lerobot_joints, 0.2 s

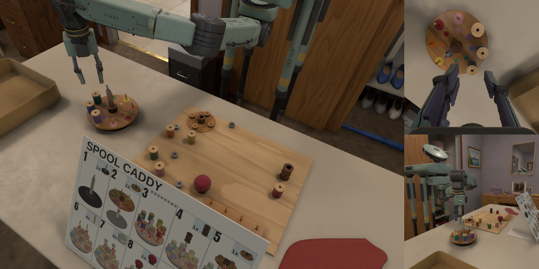R joints -4 109 87 75 72 97 55, 707 -343 160, 0 -1 -100, 79 -61 0, 43. Torso joints 593. Base. Camera 1168 325 709, -60 -32 -73, -52 85 5
{"j1.pos": -3.8, "j2.pos": 108.6, "j3.pos": 87.0, "j4.pos": 74.5, "j5.pos": 72.4, "j6.pos": 97.3, "j7.pos": 55.5, "grip.pos": 36, "t1.pos": 592.7, "forward.pos": 0.0, "left.pos": 0.0, "turn_left.pos": 0.0}

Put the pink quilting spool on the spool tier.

{"j1.pos": -7.1, "j2.pos": 109.9, "j3.pos": 85.7, "j4.pos": 71.8, "j5.pos": 71.8, "j6.pos": 99.8, "j7.pos": 60.8, "grip.pos": 36, "t1.pos": 592.5, "forward.pos": 0.0, "left.pos": 0.0, "turn_left.pos": 0.0}
